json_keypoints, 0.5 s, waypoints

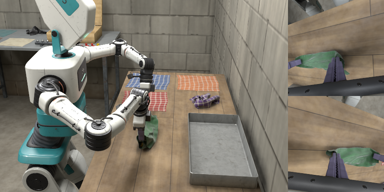R 410 -94 70, 3 34 -94, 9 94 34, 2. L 423 108 75, -4 -34 -94, 9 93 -34, 2. Base. Camera 432 -1441 876, -1 91 -41, 100 1 0
{"right": {"points": [406.1, -135.1, 182.5, 409.0, -104.5, 66.0, 410.9, -83.5, 73.7]}, "left": {"points": [427.4, 148.7, 187.2, 423.7, 118.1, 70.7, 421.7, 97.2, 78.4]}, "base": [0.0, 0.0, 0.000]}

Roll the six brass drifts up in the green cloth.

{"right": {"points": [400.2, -135.0, 170.6, 403.1, -103.7, 54.3, 404.8, -84.4, 61.4]}, "left": {"points": [429.4, 148.7, 161.2, 425.5, 117.0, 45.1, 423.8, 98.3, 52.0]}, "base": [-0.4, 0.0, 0.000]}
